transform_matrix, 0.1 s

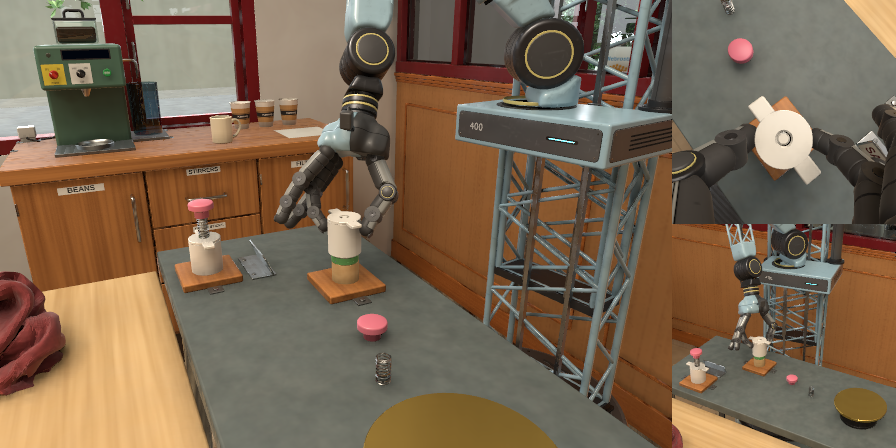R 597 60 114, 38 31 -87, 66 -75 2, 47, tips 0 -37 176, 30 95 176, 0 33 178, -30 102 174. Camera 1034 708 393, -51 -79 -34, -84 55 -2
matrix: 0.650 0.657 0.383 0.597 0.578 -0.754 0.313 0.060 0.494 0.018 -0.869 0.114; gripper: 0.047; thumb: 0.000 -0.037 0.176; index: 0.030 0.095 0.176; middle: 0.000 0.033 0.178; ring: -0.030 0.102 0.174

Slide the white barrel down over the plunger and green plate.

matrix: 0.650 0.657 0.383 0.597 0.578 -0.754 0.312 0.060 0.494 0.019 -0.869 0.109; gripper: 0.032; thumb: 0.000 -0.023 0.173; middle: 0.000 0.011 0.172; ring: -0.030 0.108 0.169
